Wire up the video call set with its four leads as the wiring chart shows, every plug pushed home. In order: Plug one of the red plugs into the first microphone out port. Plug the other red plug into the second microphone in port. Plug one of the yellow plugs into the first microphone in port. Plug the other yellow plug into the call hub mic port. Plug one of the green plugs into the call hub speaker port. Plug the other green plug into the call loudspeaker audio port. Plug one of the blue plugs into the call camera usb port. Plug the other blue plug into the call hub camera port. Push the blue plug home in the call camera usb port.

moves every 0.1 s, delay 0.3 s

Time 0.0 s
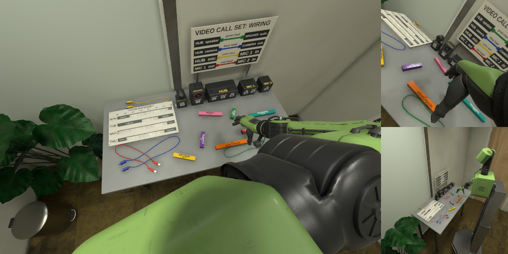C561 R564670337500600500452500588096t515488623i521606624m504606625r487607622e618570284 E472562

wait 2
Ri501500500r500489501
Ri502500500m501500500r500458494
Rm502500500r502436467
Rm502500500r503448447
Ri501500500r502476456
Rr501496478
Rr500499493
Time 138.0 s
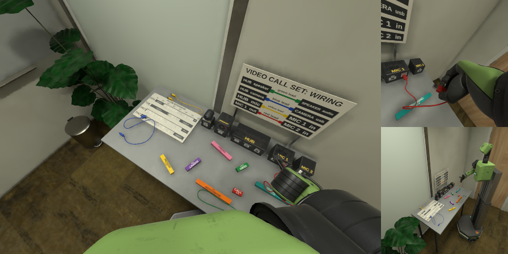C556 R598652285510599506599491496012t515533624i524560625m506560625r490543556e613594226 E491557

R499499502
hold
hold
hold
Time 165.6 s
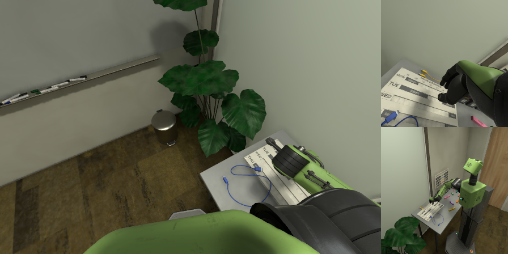C556 R601643305518598501594482530020t515530625i524564625m507564626r490540566e615595239 E491557

R499522500e500522500
R499522500e500522500
R499522500e500522500
R499519500e500522501
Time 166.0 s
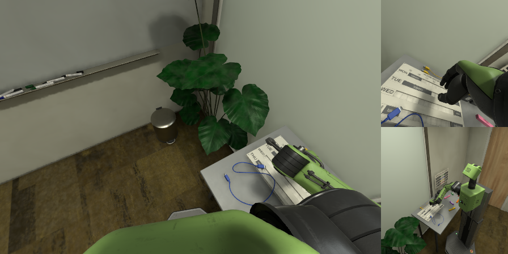C556 R601643305518598501594482530020t515530625i524564625m507564626r490540566e615595239 E491557

R499513500e501517502
R500506501e500509501
hold
hold
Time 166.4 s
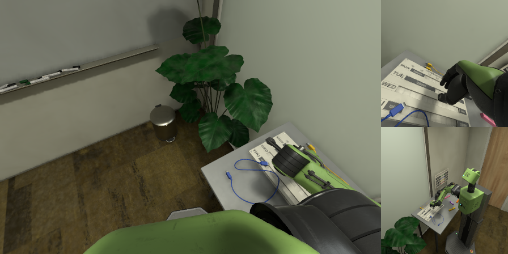C556 R601642305519598501594482530020t515530625i524564625m507564626r490540566e616594239 E491557

hold
hold
R515506508499499497500
R531512517498498494500
R539513521499498493500
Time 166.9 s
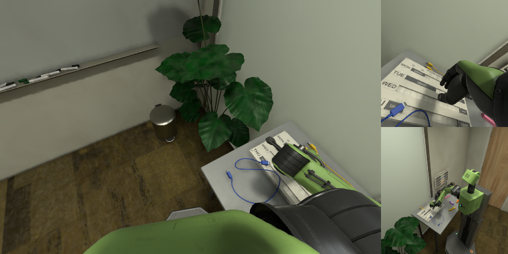C556 R601642305519598501594482530020t515530625i524564625m507564626r490540566e616595239 E491557

R539512522500499494500
R539511521501500495500
R539511520501500496500
R539511520502499497500
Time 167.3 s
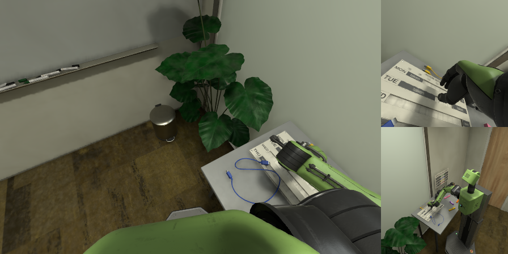C556 R614647312527596500591475532020t515530625i524564625m507564626r490540566e618591243 E491557

R540513520503499498500
R540514520504499500500
R539515519506499501500
R538517518507499503500
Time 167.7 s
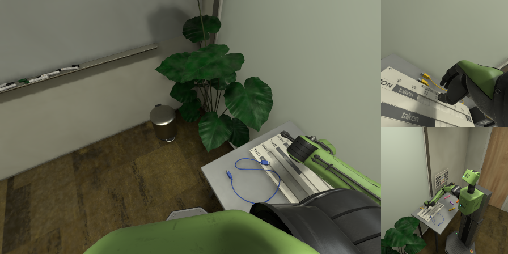C556 R631652321531595502590470532020t515530625i524564625m507564626r490540566e619590247 E491557

R535518516507499504500
R525514511506499503500
R514508506504500502500
R505502502503500501500
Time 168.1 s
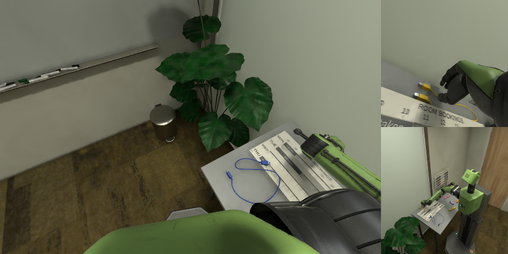C556 R648660330528595509590470531020t515530625i524564625m507564626r490540566e618592250 E491557

R501499500
hold
hold
hold
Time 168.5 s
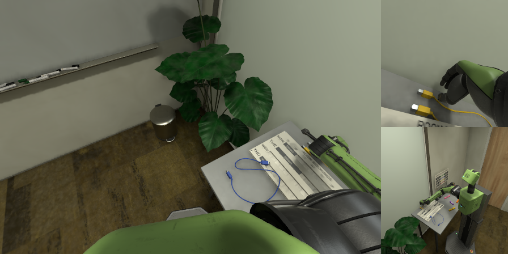C556 R653663333525596514591472529020t515530625i524564625m507564626r490540566e617593250 E491557

hold
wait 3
R496503507499495501500
R492506513498490502500
R489506516498489502500
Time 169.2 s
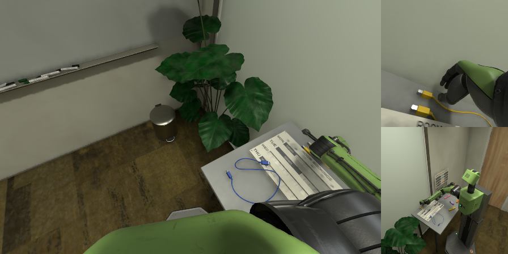C556 R653663333525596515591471529020t515530625i524564625m507564626r490540566e617593250 E491557

R490506514499489501500
R494510509499493502500
R498514503
R500512500499500502500
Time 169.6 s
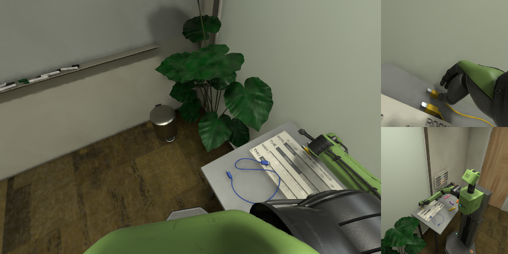C556 R649666339521597516586474544020t515530625i524564625m507564626r490540566e615596251 E491557

R500509500
hold
R500501500
hold
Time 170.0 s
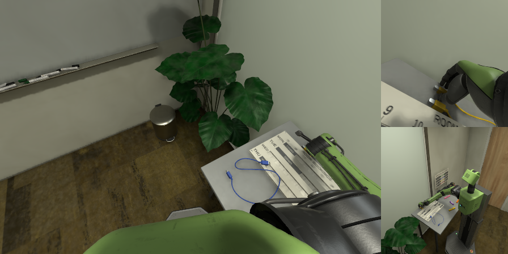C556 R649671339518597515586477546019t515530625i524564625m507564626r490540566e612600253 E491557

hold
Rt500504500i500495500m500494500
hold
R501501500500500500500t500504500i500495500m500494500
Rt500504500i500495500m500494499
Rt500499500i500495500m500499499
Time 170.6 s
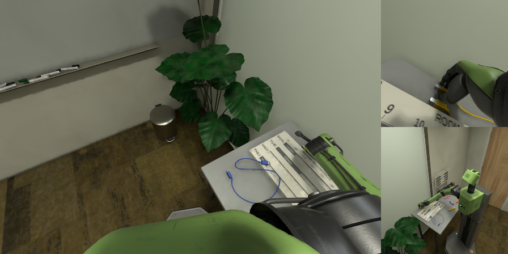C556 R648671340518597515586477546015t515532624i524562625m507562626r490540566e612600253 E491557

Rt500504498i499498499m499497498
Rt501512496i498495498m499494497r500500498
Rt502520493i498492496m499490496r500500497
Rt502521492i498491496
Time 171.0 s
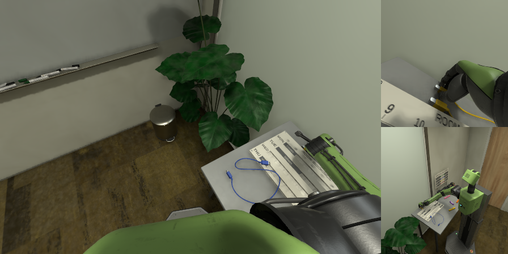C556 R649671340518597515586477546009t515534625i525558626m507558626r490540566e612600253 E491557

Ri498490496m499490495r500500497
Rr500500497
Rt502519493
Rr500501497
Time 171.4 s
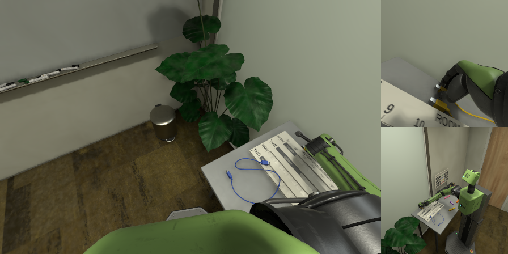C556 R649671339518597515586477546007t515536624i524558625m506557625r490540563e612600253 E491557

R500497500
R500493500501500499500
R498487499501500498500m500490496r500501498
R496480498501500497500
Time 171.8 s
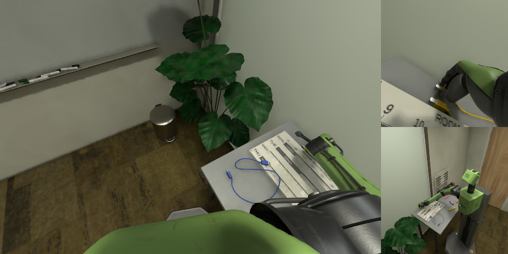C556 R649671339518597515586477546007t515536624i523558625m506557625r490541559e612600253 E491557

R489474497499499496500
R480467498496498493500r500501498
R473464499493498491500
R469463499493498492500
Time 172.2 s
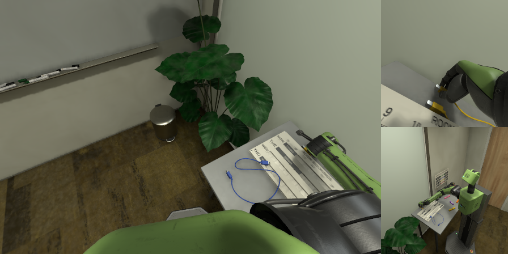C556 R648664339521596516585474546007t515536624i523558625m506557625r490542557e617593251 E491557

R468465499495498493500
R467467498496499495500
R465469498498499497500
R463471498
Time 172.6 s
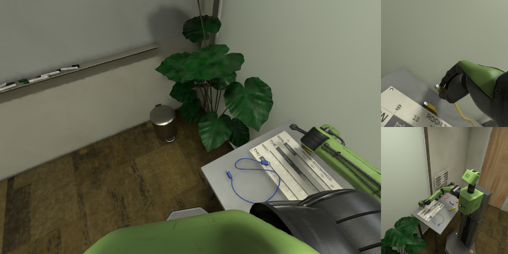C556 R636648338532594509580468551007t515536624i523558625m506557625r490543555e620587252 E491557

R462472499501499501500t501519492
R461474500503499504500
R461476501504499506500
R460478501505499508500
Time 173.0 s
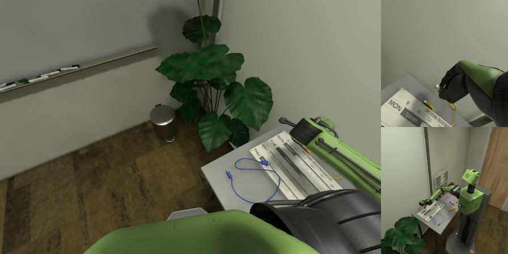C556 R621635336535593508578466553007t515536624i523558625m506557625r490543555e619589254 E491557

R459480502506499509500
R459482503507499511500
R458484505507498512500
R458487506507497513500
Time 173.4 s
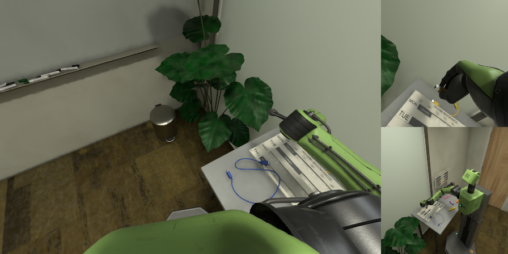C556 R603625337526595515580470552007t515536623i523558625m506557625r490543555e614597257 E491557

R462489505507497512500
R469490502506497509500
R480493500504497506500
hold
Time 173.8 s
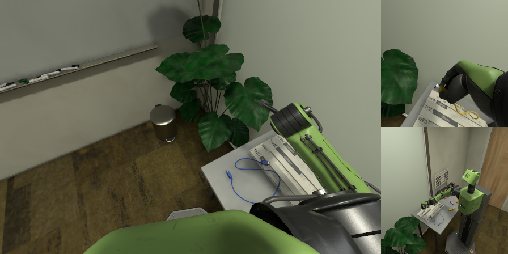C556 R585618339508596526583480552007t515536623i523558625m506557625r490543555e603609262 E491557

R498500500
hold
Rt500519493
hold
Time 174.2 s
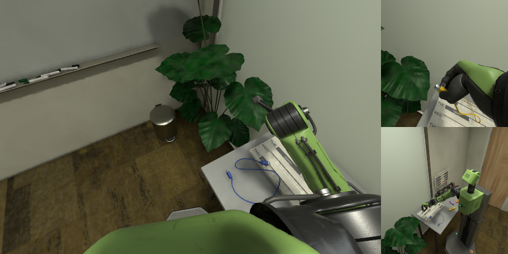C556 R578616339500595530583483554007t515536623i523558625m506557625r490543555e600611263 E491557

hold
hold
hold
hold
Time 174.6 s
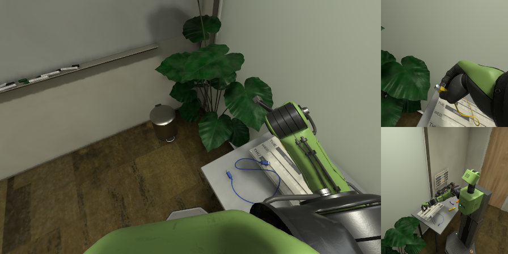C556 R578616339500595530583483554007t514536624i523557625m506557625r490543555e600611263 E491557

R499496500e499497500
R499489500e499490500
R500482500e500482500
R500477500e500479501
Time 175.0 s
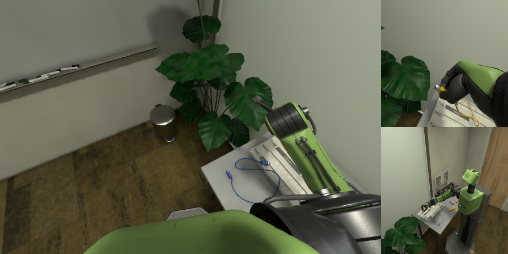C556 R578616339500595530583483554007t514535624i523557625m506557625r490543555e600611263 E491557

R500472500e499478504
R500473500e499478504
R500476500e500478501
R500479500e500478499
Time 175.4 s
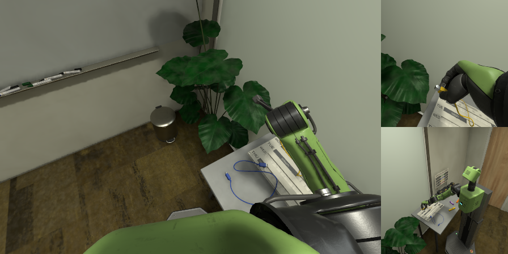C556 R577614339500595530583483554007t514535624i523557625m506557625r490543555e599611264 E491557

R500478499e500478500
R500479499e501478499
R500478500e501478499
R501477500e501478500
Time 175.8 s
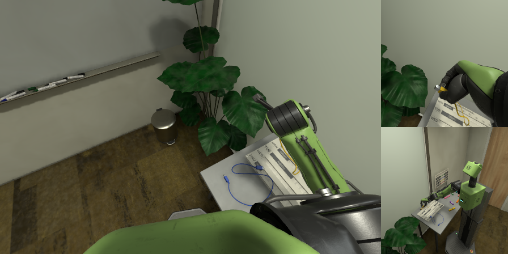C556 R577614339500595530583483554007t514535624i523557625m506557625r490543555e599612264 E491557

R500477500e500478501
R500478500e500479500
R500481500e501478497
R500487500e502481495
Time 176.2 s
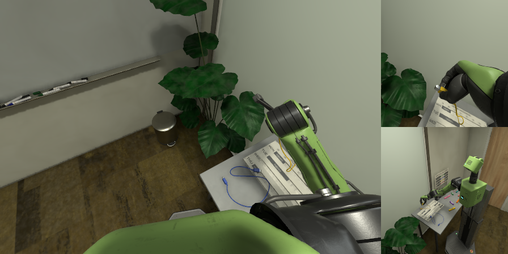C556 R577614339500595530583483553007t514535624i523557625m506557625r490543555e599611264 E491557

hold
R500499500t502520493i499492497m499490495
hold
hold
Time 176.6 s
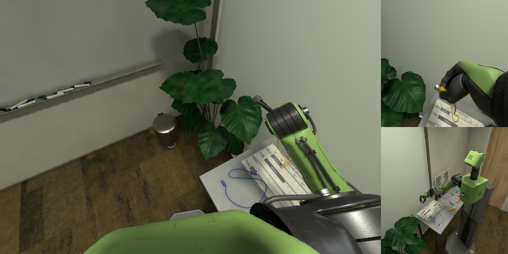C556 R578616339500595530583483554007t514535624i523557625m506557626r490543555e600611263 E491557

hold
hold
hold
B500500496
B500500489
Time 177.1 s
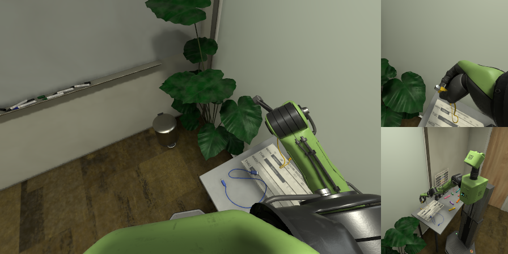C556 R578616339500595530583483554007t514535624i523557625m505557625r490543555e600611263 E491557

B500500481
B500500474
B500500468
B500500461
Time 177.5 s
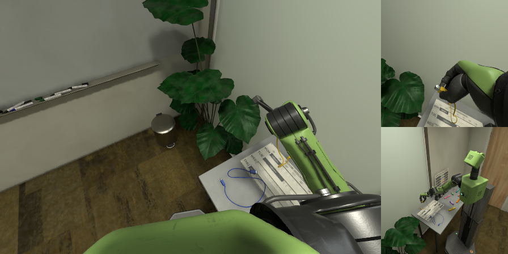C556 R578616339500595530583483554007t514535624i523557625m505557625r490543555e600611263 E491557

R500500499 B500500455
B500500449
B500500443
B500500437
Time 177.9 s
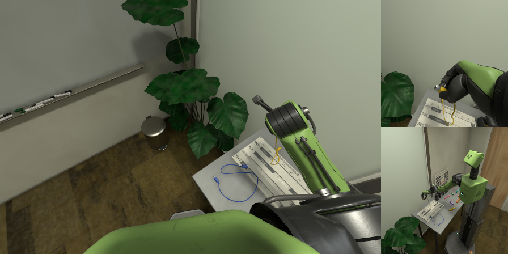C556 R578616339500595530583483554007t514535624i523557625m505557625r490543555e600611263 E491557

R501499499500501500500 B500500433
B500500430
B500500426
B500500422
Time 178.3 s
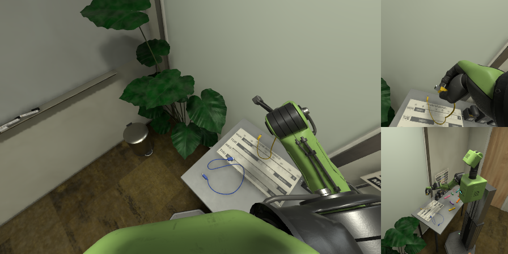C556 R578616339500595530583483553007t514535624i523557625m505557625r490543555e600611263 E491557

B500500419
B500500418
B500500417
B500500416
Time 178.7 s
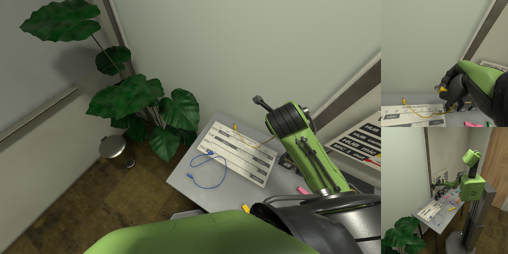C556 R578616339500595530583483553007t514535624i523557625m505557625r490543555e600611263 E491557

B500500415
B500500416
B500500418
B500500419
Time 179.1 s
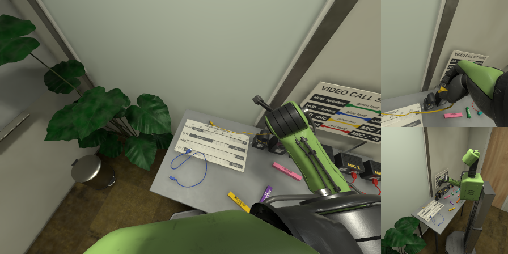C556 R578616339500595530583483553007t514535624i523557625m505557625r490543555e598611266 E491557

B500500421
B500500425
B500500429
B500500432
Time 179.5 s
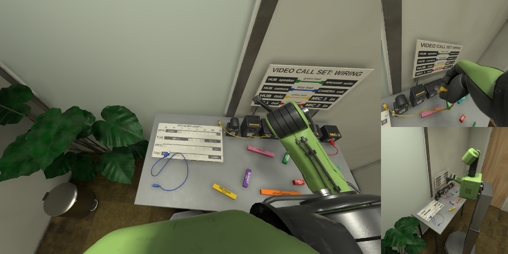C556 R578616339500595530583483553007t514535624i523557625m505557625r490543555e600611263 E491557

B500500437
B500500443
B500500448
R499500501 B500500454
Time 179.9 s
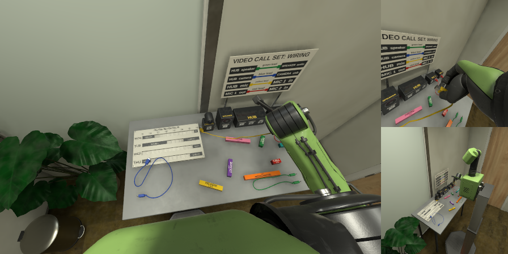C556 R578616339500595530583483553007t514535624i523557625m505557625r490543555e600611263 E491557

B500500460
B500500467
B500500473
B500500480
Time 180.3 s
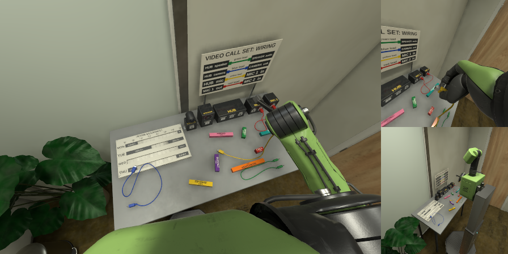C556 R578616339500595530583483553007t514535624i523557625m505557625r490543555e600611263 E491557

B500500488
R499499501500499500500 B500500495
hold
R499500500500500500500
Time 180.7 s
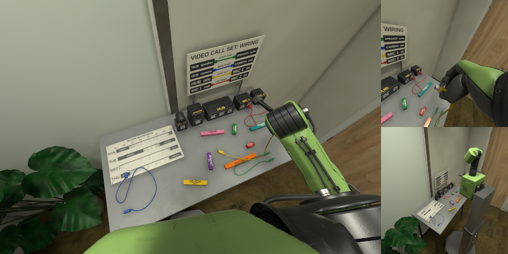C556 R578616339500595530583483553007t514535624i523557625m505557625r490543555e599611263 E491557

hold
hold
hold
hold
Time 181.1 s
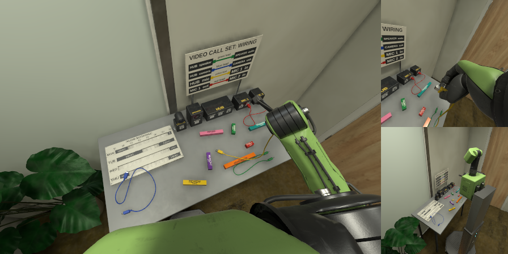C556 R578616339500595530583483554007t514535624i523557625m505557625r490543555e600611263 E491557

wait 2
R501502500499500499500
R506514499494497497500
R511527498489495494500
R513534498487493493500
R513536499488492494500
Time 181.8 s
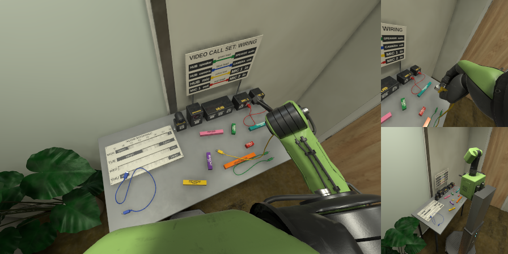C556 R578617339500596529582483554007t514535624i523557625m505557625r490543555e600612262 E491557

R511539500488490495500
R508542501488489496500
R505544503490488498500
R502546506492488499500
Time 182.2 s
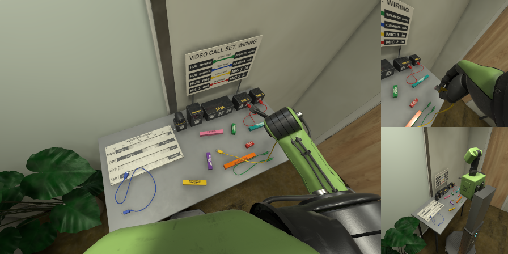C556 R584632338508599511574487566007t514535624i523557625m505557625r490543555e600613256 E491557

R499546510495487501500
R496545513498487502500
R494544516499488502500
R493542518501488502500
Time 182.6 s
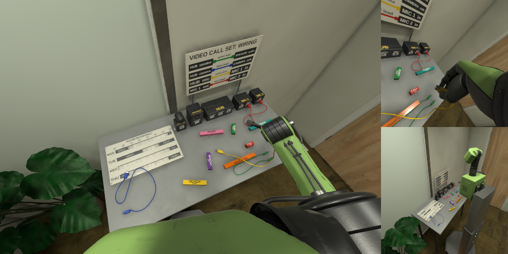C556 R586652340511599498561495579007t514535624i523557625m505557625r490543555e594617253 E491557

R489540520503487503500
R484538521505487503500
R479536522506488503500
R476533522507488503500
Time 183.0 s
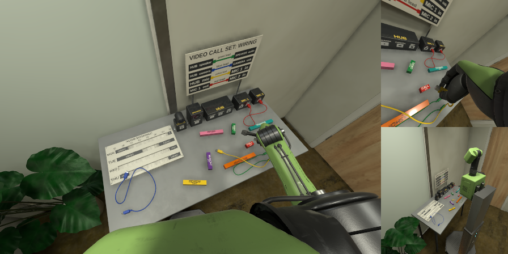C556 R583671347508600499545498589007t514535624i523557625m505557625r490543555e586623253 E491557

R474532521508489503500
R473532520508489503500
R472533518508489501500
R473532516508490501500
